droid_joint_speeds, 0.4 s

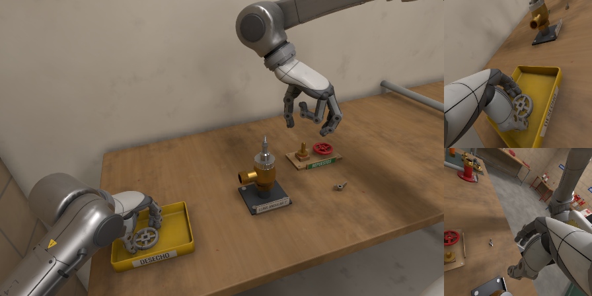R joints 130 32 -120 76 -35 109 3, 513 -51 209, 1 -1 -100, -73 -69 0, 57, tips 13 14 134, 25 87 135, 6 87 135, -11 43 71. L joints 12 77 -3 135 80 -68 11, 501 349 20, 0 -1 -100, -78 63 0, 58, tips 13 -14 134, 26 -88 136, 7 -88 135, -11 -46 61. Torso joints 546. Base. Camera 57 262 510, 81 -20 -55, -29 -96 -7

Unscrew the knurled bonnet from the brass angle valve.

[-0.13, 0.01, -0.13, -0.19, 0.96, -0.43, 1.59, 0.47, 0.000, 0.000, 0.000, 0.000, 0.000, 0.000, 0.000, 0.000, 0.000, 0.000, 0.000, 0.000, 0.12, 0.11, 0.10, -0.01, 0.21, -0.08, 0.04, 0.44, 0.001, -0.009, 0.000, 0.000, 0.006, 0.000, 0.000, 0.006, 0.000, 0.000, 0.005, 0.025, 0.002, 0.000, 0.000, 0.000]
